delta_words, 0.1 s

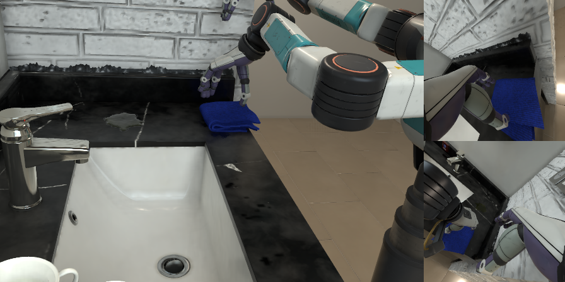R 102 157 1065, 0 100 0, -98 0 -17, 93, tips 15 -10 122, 21 103 119, 4 105 123, -13 105 119, -28 101 98. L 61 338 988, 0 100 -1, 84 0 -55, 79, tips 15 -3 123, 21 -96 121, 4 -98 123, -13 -97 119, -28 -96 101. Camera 1207, 3 42 91, 100 -7 0

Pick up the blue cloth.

R near 1 L up 1 near 2 tipaway 0 open 3t500504499i500500500m500501499r500499500l500501500
